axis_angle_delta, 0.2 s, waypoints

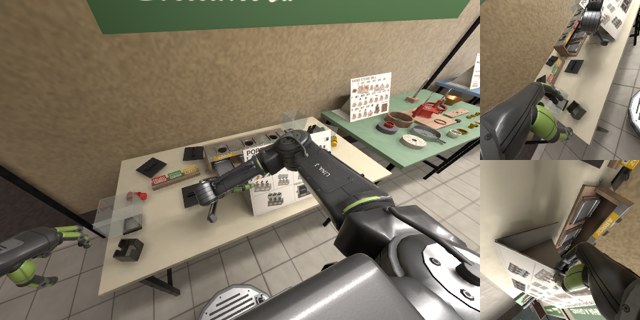R 452 -218 133, -15 -96 -25, 87 -1 -49, 0, tips 15 39 124, 22 51 126, 6 52 125, -11 42 56, -22 41 51. L 332 301 253, 0 0 -100, -82 58 0, 59, tips 15 -10 125, 24 -84 125, 6 -84 126, -10 -40 66, -22 -39 60. Base. Head -21 45. Camera 98 -28 673, 66 -26 -71, -37 -93 0

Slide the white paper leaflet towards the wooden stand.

right position: 0.7 2.7 0.0; rotation: 0.37 -0.12 -0.92 1.1; thumb: 0.3 2.1 -0.8; index: -0.2 -1.1 -0.5; middle: 0.0 -1.0 -0.5; ring: 0.0 0.0 0.0; little: 0.0 0.0 0.0
left position: 0.0 0.0 0.0; rotation: 0.95 -0.31 -0.07 0.1; gripper: 5.9; thumb: 0.0 0.0 0.0; index: 0.0 -0.1 0.0; middle: 0.0 0.0 0.0; ring: 0.0 0.0 -0.1; little: 0.0 0.0 0.0
base: 0.0 0.0 0.0
